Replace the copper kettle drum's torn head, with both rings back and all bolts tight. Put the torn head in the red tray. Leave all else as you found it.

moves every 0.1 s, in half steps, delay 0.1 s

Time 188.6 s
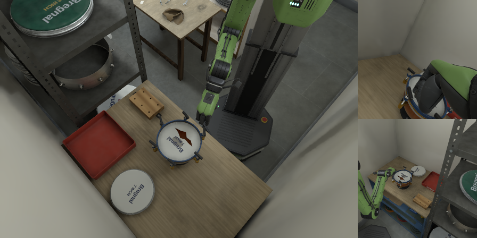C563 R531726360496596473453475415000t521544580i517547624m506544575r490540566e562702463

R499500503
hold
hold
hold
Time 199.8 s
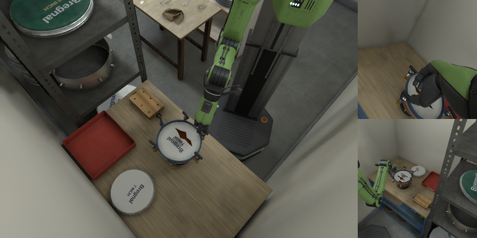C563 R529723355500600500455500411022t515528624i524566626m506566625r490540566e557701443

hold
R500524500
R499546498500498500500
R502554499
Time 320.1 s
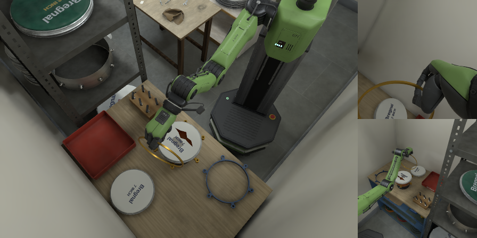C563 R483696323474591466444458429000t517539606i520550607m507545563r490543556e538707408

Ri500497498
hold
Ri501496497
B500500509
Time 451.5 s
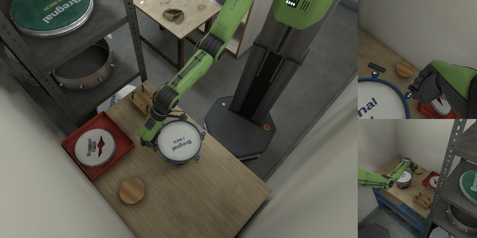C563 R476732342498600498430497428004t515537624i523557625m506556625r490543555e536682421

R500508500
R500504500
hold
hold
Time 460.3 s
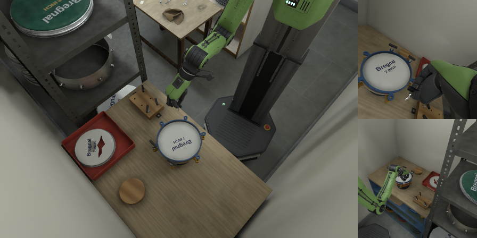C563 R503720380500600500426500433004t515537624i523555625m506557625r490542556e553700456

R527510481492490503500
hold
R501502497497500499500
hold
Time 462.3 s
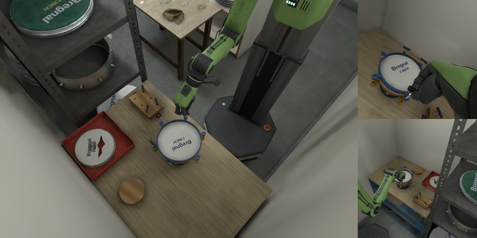C563 R509729376499600495432495427004t515537624i523555625m506557625r490542556e561702458

R502524499
R501520502
R500510500
hold
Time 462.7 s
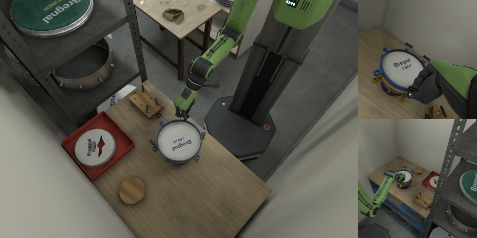C563 R510734375499600494433495426004t516537624i524556626m506557625r490542556e562702459

hold
Rt502517494i498491497m500492496r500501500
Rt500506498i499497499m500497499
Rt500499500i500501500m500501500r500499500
Rt500498500i500502500m500502500r500499500
Rt500497500i500503500m500503500
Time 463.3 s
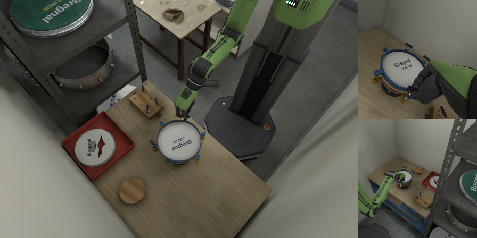C563 R510734375499600494433495426007t516535624i523557626m506558625r490543556e562702459

Rt500496500i500504500m500504500
Rt500494500i500507500m500506500r500499504
Rr500499507
Rr500499508
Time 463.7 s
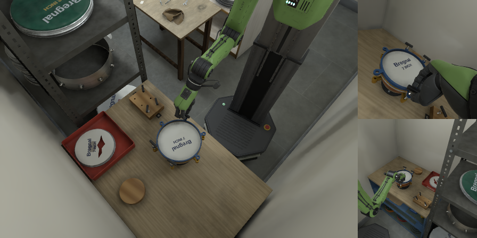C563 R510734376499600495433495426016t516531624i524562626m506563625r490541557e562702459

R500500500
R500494500r500500503
R498464501506500500500r500500502
R492436503510502498500
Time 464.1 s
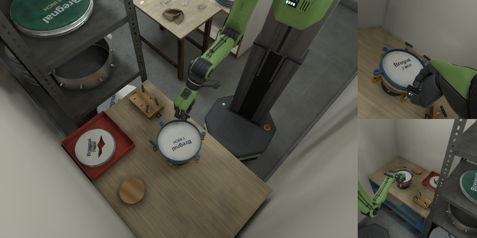C563 R510734376499600495433495426022t515528624i524565626m506565625r490540565e562702459

R474446522508512497500
R454476542506526498500
R441508554503532497500
R436528553503534497500
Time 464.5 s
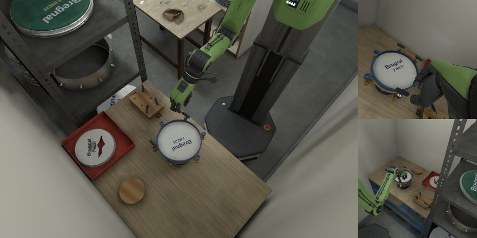C563 R506724379500600499428500430022t515528624i524565626m506565625r490540566e555701458

R435544549503534497500
R433550550503534497500
R432552553503534497500
R431550557502534499500
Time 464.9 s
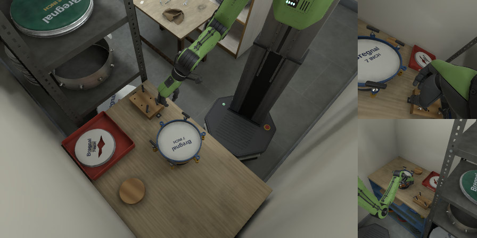C563 R491733391503600501412504453022t515528624i524565626m506565625r490540566e546698466

R431546561500534500500
R430542566501532502500
R432538570501532502500
R434534571501532504500
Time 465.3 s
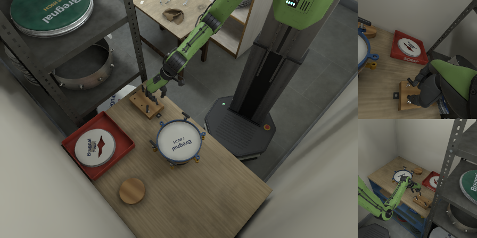C563 R477743404505600501403505477022t515528624i524565626m506565625r490540566e539695472

R436528575499532504500
R436526575499530504500
R444528567499522504500
R454534555499512504500
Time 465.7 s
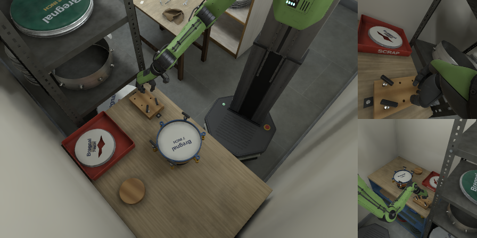C563 R463750419502600500400502500022t515528624i524565626m506565625r490540566e533691477

R474542535499498504500
R492542514501488502500
R501528502500490500500
hold
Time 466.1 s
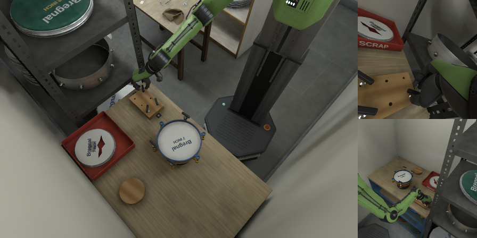C563 R457759427500600500400500501022t515528624i524565626m506565625r490540566e532690478

hold
hold
hold
Rt500504500i500494499m500496500
Rt500505500m500495500
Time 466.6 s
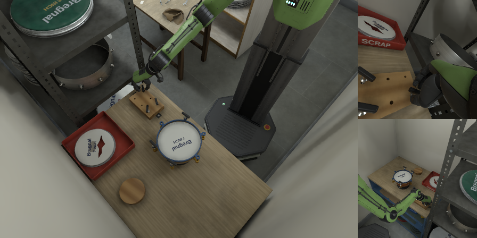C563 R457760427500600500400500499022t515528624i524565626m506565625r490540566e532690478

Ri500494500m500495500
Rt499504500i500496500m500495500
Rt499504500i500495500m500495500
Rt500504500i500495500m500495500
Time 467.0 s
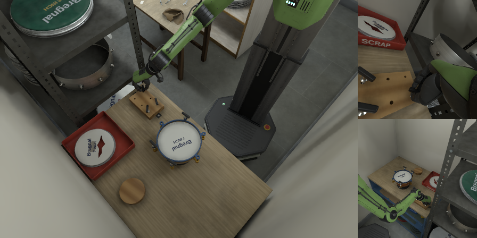C563 R457760427500600500400500499011t515533624i524558625m506559625r490540566e532690478

Rt500500499i500495500m500499500
Rt501509497i499497498m500497498r500500499
Rt502518494i498494497m499493496r500500497
Rt503525491i498492496m499490495
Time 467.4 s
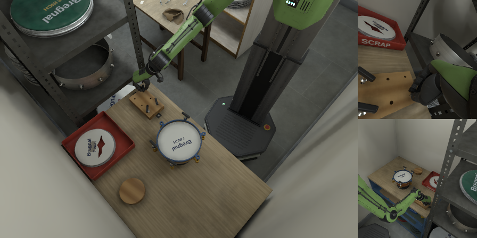C563 R457760427500600500400500499006t515534624i524555625m506557625r490540565e532690478

R500498500t503522492i498490496r500500497
R500488500500504500500t502521492i498489496m500489495r500500497
R500476500500508500500
R501466502500512500500r500500497
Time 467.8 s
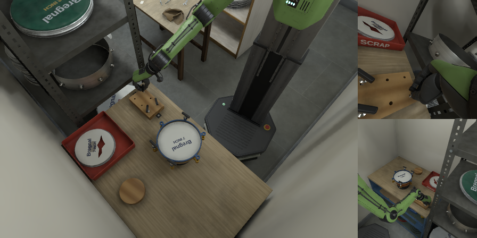C563 R457758427500600500400500501005t515536624i524556625m506556625r490541561e532690478

R501462502500514500500
R501456502500518500500r500501497
R500456500500518500500
R501470497500512500500
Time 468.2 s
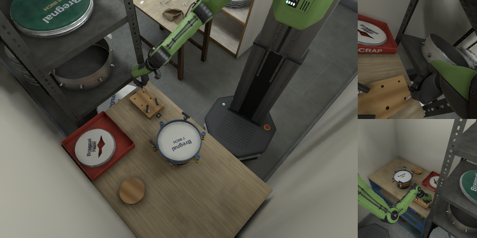C563 R457750427500600500401500513005t515536624i524556625m507556625r490541558e530688480

Rr500501498
R500500500
hold
R500494500500502500500
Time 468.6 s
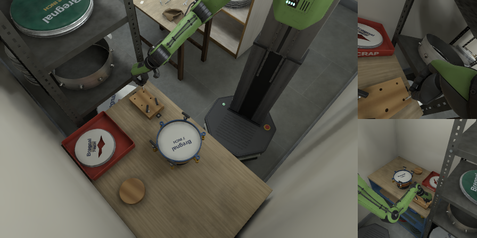C563 R457747427500600500401500517005t515536624i524556625m507556625r490542556e529688480

R499462496500514500500
R497426492500528500500
R497402486502532499500
R497394480502530499500
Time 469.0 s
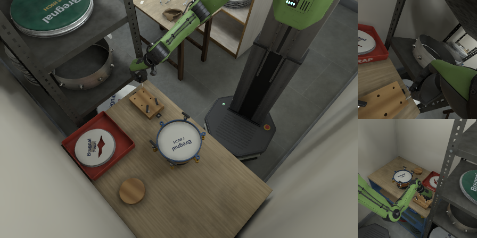C563 R457737426500600500404500530005t515536624i524556625m507556625r490542556e527686479

R499392479500528500500
R504398482500522500500
R512436474501502497500
R516478462501480496500
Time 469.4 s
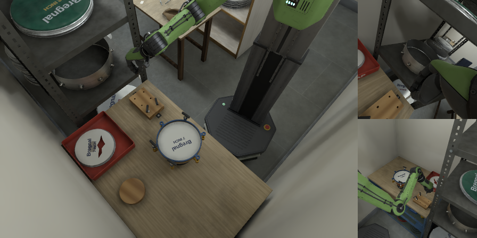C563 R457716422499600499411500545004t515536624i524556625m507556625r490542556e520683473

R520500456501470496500
R521504454499468498500
R520504455499468498500
R522502456500468500500
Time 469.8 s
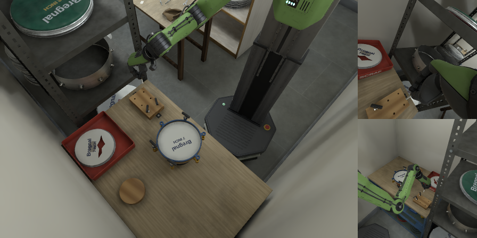C563 R461715413502600500403502525004t515536624i524556625m507556625r490542556e522685469

R522498456498468501500
R522498456499468503500
R522496456499468503500
R523496458499470503500
